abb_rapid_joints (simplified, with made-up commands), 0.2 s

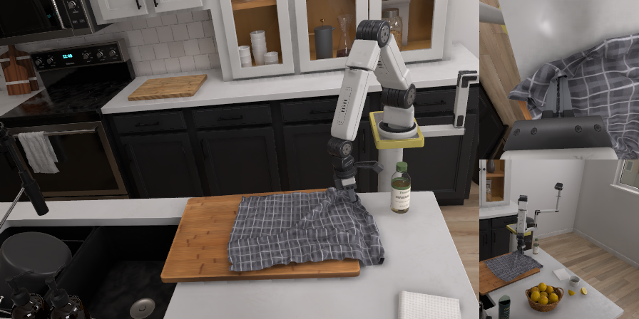R joints 34 30 120 13 37 -141, 419 -179 36, -1 18 -98, 100 10 0, 2. Camera 1486 -233 819, -84 -23 -49, -17 97 -16
MoveAbsJ [34.2,29.9,120.5,13.4,36.9,-141.2], v10, fine, tool0;
g_MoveTo 1.8;

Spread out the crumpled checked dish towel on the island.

MoveAbsJ [34.0,28.8,120.9,12.7,36.8,-138.3], v30, fine, tool0;
g_MoveTo 2.9;
